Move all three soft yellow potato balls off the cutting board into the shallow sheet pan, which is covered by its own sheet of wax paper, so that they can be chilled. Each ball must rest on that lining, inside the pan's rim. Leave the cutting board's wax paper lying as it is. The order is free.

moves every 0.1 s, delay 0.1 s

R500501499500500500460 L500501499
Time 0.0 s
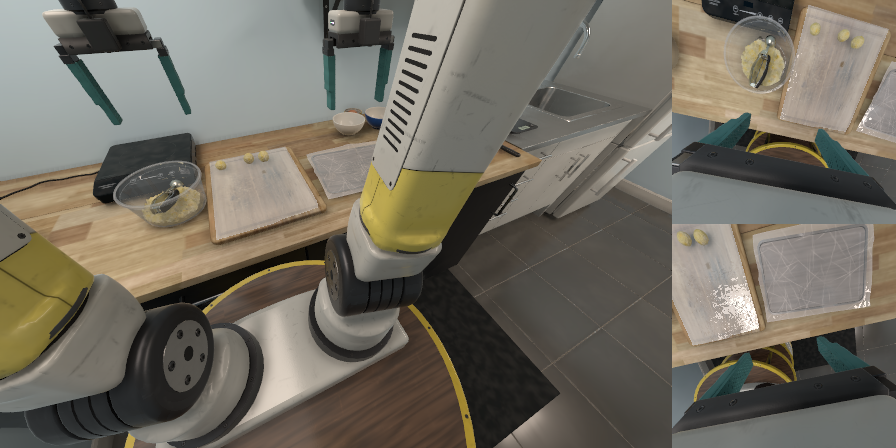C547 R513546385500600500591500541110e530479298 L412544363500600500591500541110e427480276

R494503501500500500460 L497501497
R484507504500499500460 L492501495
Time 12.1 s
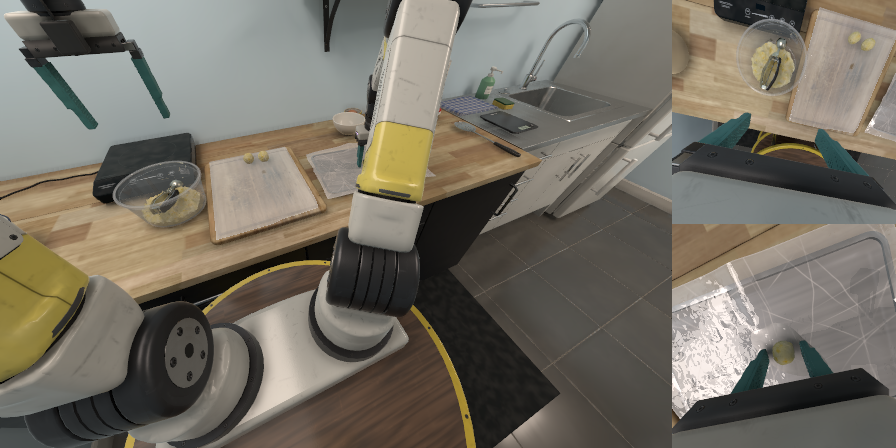C547 R532617438496599513597500523053e533502355 L403544358500600500591500541110e426480273

R477468497500496499500
R464472498500494499500
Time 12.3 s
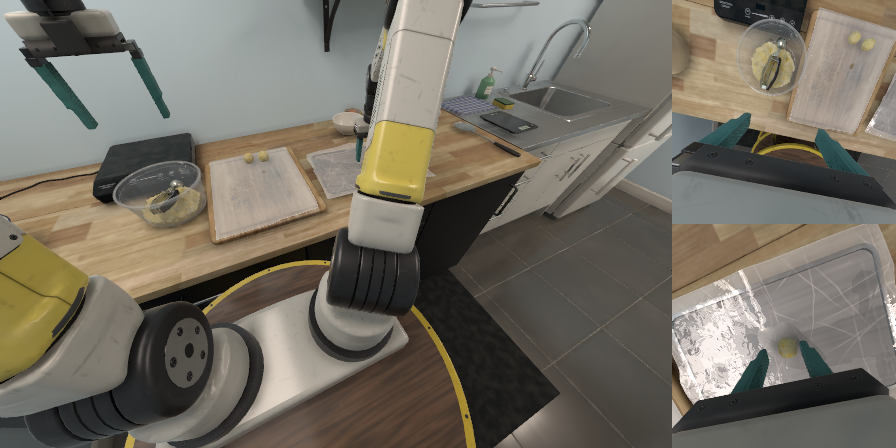C547 R530611438496599513597500524053e532499352 L403544358500600500591500541110e426480273

R454478499499492500500
R449485500499490500500
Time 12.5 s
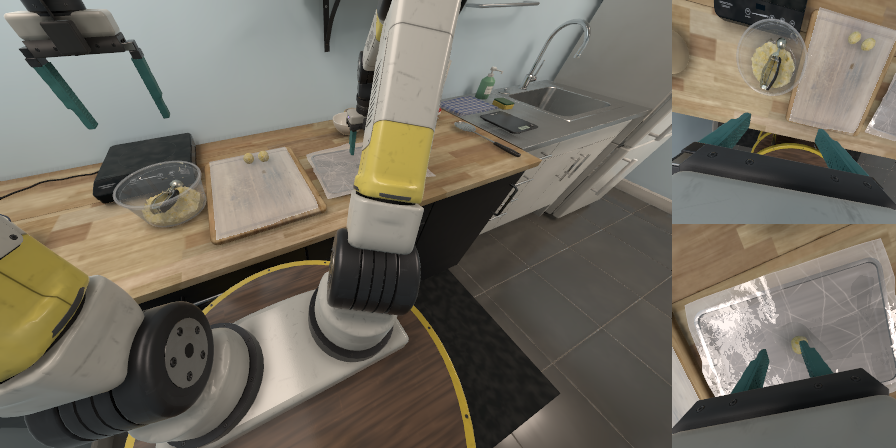C547 R522604437497599513596500528053e529497350 L403544358500600500591500541110e426480273

R446490500499488499500
R446493500499487499500
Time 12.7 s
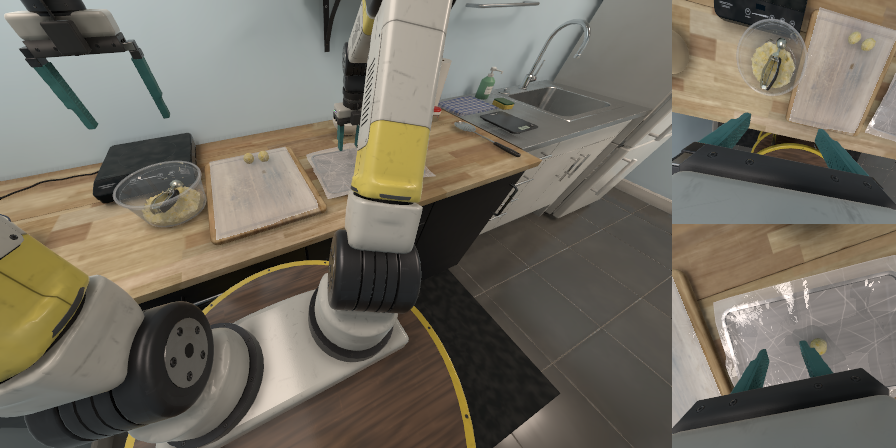C547 R511600438496599512594500535053e525496350 L403544358500600500591500541110e426480273

R446496499499486500500
R446497500499485500500
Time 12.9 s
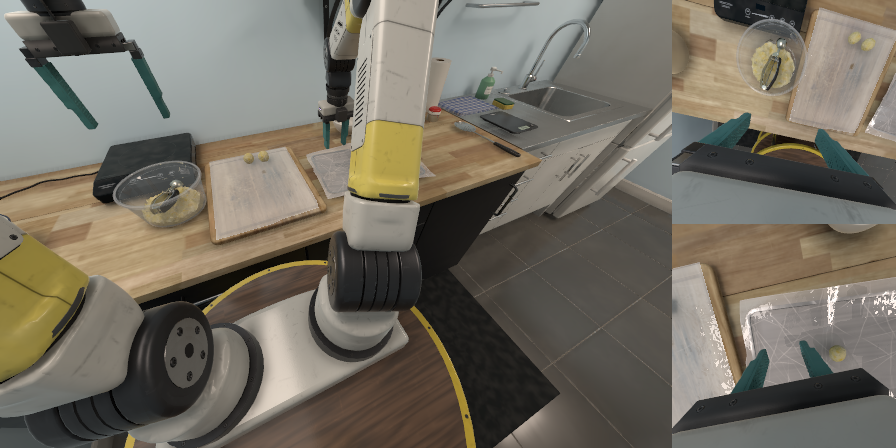C547 R498598438495599511589499545053e521497352 L403544358500600500591500541110e426480273

R446498500499485499500
R446498500500485499500
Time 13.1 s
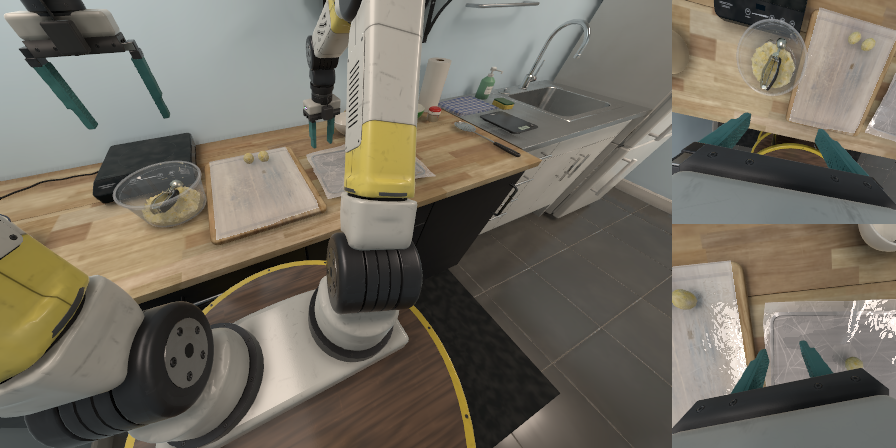C547 R486598438494599509584499555053e517498354 L403544358500600500591500541110e426480273

R447499500500485500500
R446500499499485500500
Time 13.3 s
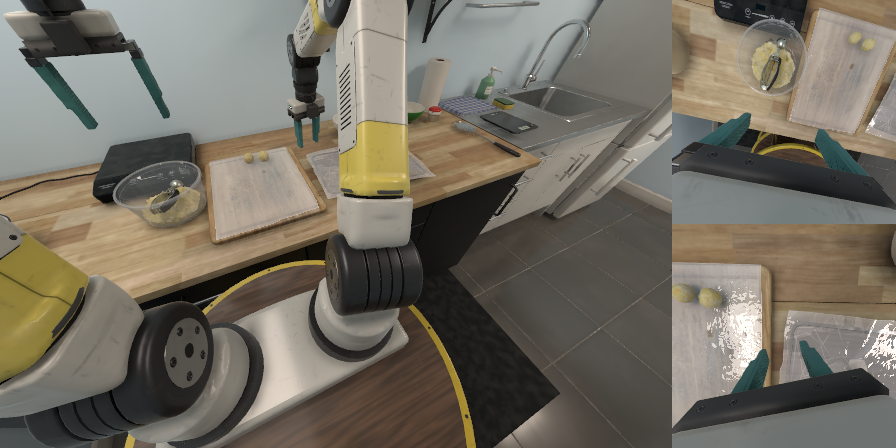C547 R474597438495600508577499564053e512501357 L403544358500600500591500541110e426480273

R446502500499486499500
R446503500499486499500
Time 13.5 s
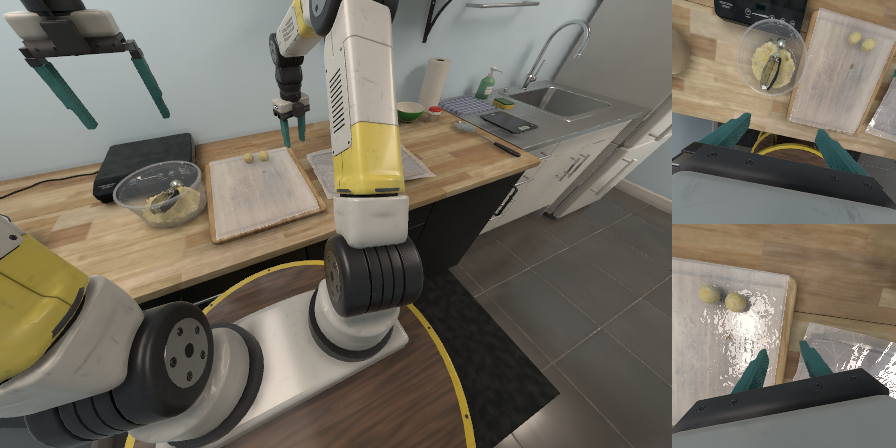C547 R462597439494600507569499573053e507504360 L403544358500600500591500541110e426480273

R447504500499487500500
R448505499500489500500
